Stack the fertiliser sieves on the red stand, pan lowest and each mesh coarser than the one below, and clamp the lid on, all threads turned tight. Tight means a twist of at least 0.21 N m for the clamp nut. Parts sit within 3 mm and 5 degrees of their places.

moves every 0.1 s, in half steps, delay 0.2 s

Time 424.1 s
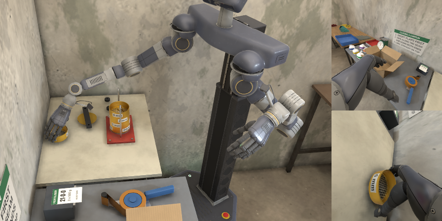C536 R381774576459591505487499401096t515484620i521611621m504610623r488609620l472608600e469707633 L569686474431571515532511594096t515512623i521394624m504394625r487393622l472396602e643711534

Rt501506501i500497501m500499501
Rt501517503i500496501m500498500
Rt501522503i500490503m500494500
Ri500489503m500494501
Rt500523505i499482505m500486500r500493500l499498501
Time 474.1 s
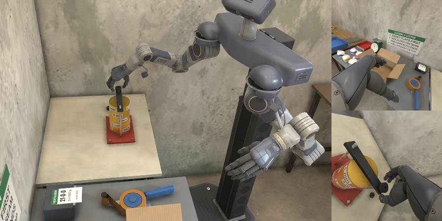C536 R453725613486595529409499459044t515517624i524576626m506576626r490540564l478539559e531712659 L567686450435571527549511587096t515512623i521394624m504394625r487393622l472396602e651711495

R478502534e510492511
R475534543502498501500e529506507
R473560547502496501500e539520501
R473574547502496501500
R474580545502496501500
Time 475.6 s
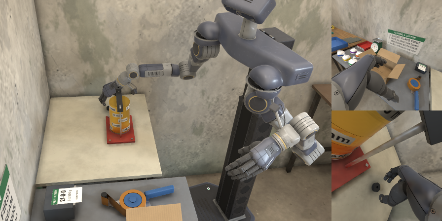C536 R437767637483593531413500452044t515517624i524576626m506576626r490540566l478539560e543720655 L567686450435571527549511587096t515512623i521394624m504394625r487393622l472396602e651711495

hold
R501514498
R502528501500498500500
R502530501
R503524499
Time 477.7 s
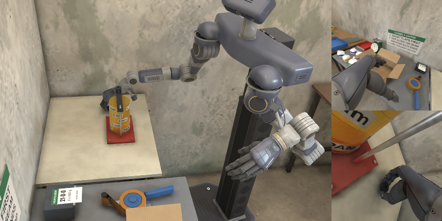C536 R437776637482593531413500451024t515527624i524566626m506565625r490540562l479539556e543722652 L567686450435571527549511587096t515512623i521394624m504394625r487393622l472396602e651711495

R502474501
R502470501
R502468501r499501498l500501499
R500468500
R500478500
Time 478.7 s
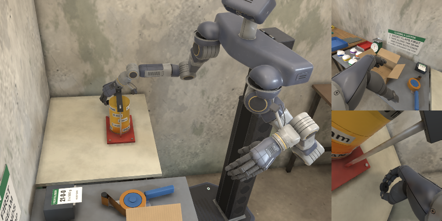C536 R437766637482593531413500451024t515526624i524566626m506565625r490541556l478541551e543720655 L567686450435571527549511587096t515512623i521394624m504394625r487393622l472396602e651711495

R502478501e498490511
R502458501e495486516
R503446499e492484516
R503444499e492484516
R503464499
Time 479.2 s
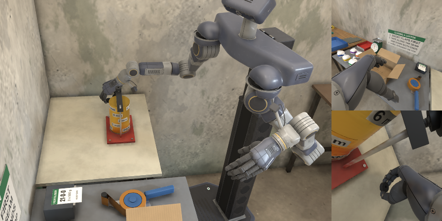C536 R437762637482593531413500451024t515526624i524566626m506565625r490543556l478542551e542718656 L567686450435571527549511587096t515512623i521394624m504394625r487393622l472396602e651711495

R500488500
R500498500
hold
R502498501
R502492501e500494500 L503494499e500494500
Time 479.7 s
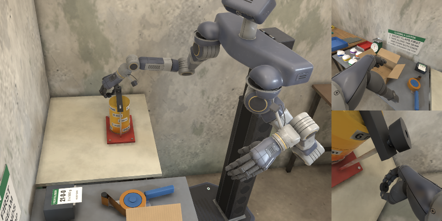C536 R437754637482593531413500451024t515526624i524566626m506565625r490543556l478542551e541716659 L567686450435571527549511587096t515512623i521394624m504394625r487393622l472396602e651711495

R503482499e500482500 L503482499e500482500
R503470499e500470500 L502470501e499472502
R502460501e500462500 L502462501e500462500
R502452501e499458502 L502452501e505454496
R500450500e498456503 L503450499e506452494
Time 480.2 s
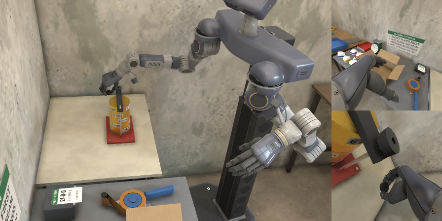C536 R437749637482593531413500451024t515526624i524566626m506565625r490543556l478542551e541712659 L567680450435571527549511587096t515512623i521394624m504394625r487393622l472396602e651707495

R500452500e499458502 L503454499e503454495
R503458499e500460500 L502458501e501458498
R503462499e501462498 L502462501e499464502
R502462501e500462500 L502462501e499464502
R502462501e500462500 L503464499e499464502
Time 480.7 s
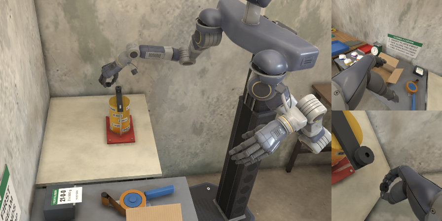C536 R437736637482593531413500451024t515526624i524566626m506565625r490543556l478542551e541700659 L567668450435571527549511587096t515512623i521394624m504394625r487393622l472396602e652694494

R502462501e500462500 L503462499e499462502
R500460500e500460500 L502460501e500462500
R500460500e500460500 L502460501e500462500
R502462501e501462498 L503462499e499462502
R503458499e500460500 L503460499e500460500
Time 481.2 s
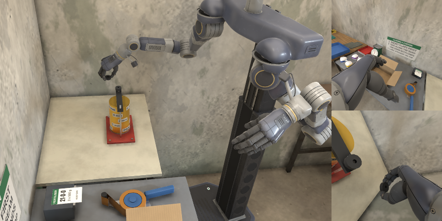C536 R437725637482593531413500451024t515526624i524566626m506565625r490543556l478542551e541690659 L567657450435571527549511587096t515512623i521394624m504394625r487393622l472396602e652684494

R503458499e500460500 L502460501e500460500
R502460501e500460500 L502460501e499462502
R502464501e501460498 L503464499e498464503
R502470501i499491497m501494498e502464497 L503470499e493470507
R503480499e502474497 L502480501e493482507
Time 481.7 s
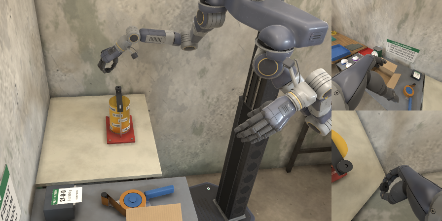C536 R437714637482593531413500451024t515526624i524566626m506565625r490543556l478542551e541678659 L567646450435571527549511587096t515512623i521394624m504394625r487393622l472396602e652673494

hold
hold
hold
hold
hold
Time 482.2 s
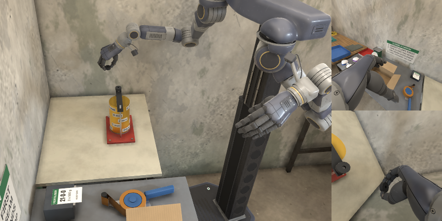C536 R437711637482593531413500451024t514526624i524565625m507565625r490543556l478542551e541673659 L567643450435571527549511587096t515512623i521394624m504394625r487393622l472396602e650668495

R509494482
R517494459500502500500
R526500433498504499500
R532504416498504499500t502515496i498492498
R536508407498504499500e502530463
R537512405498504499500e501528461 L503500499
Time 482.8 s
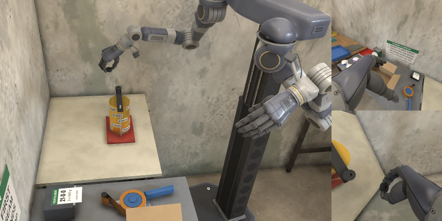C536 R440711629483594531412500452024t514526624i524565625m507565625r490543556l478542551e542676655 L567642450435571527549511587096t515512623i521394624m504394625r487393622l472396602e650668495

R536514407497504501500e500528455
R536516407496504500500e499528454
R536518407497504498500e495526452
R536518407498504499500e495522452
R536520411498504499500e494518454
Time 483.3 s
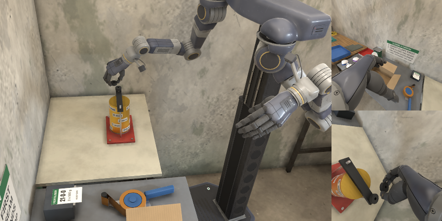C536 R450714602485594529410499456024t515526624i523566625m507565625r490543556l478542551e542684644 L567643450435571527549511587096t515512623i521394624m504394625r487393622l472396602e651668495

R533522419498504499500e493514460
R525520438
R516518460497502501500
R508510484
R504502498
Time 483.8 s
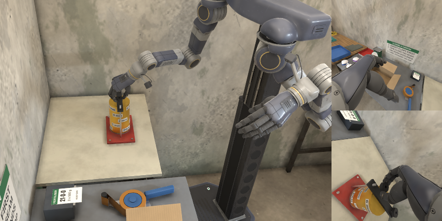C536 R459720579487595529409500459024t515526624i523566625m507565625r490543556l478542551e540689632 L567643450435571527549511587096t515512623i521394624m504394625r487393622l472396602e650668495

hold
hold
R499506502503500499500
R499512502
R501514503
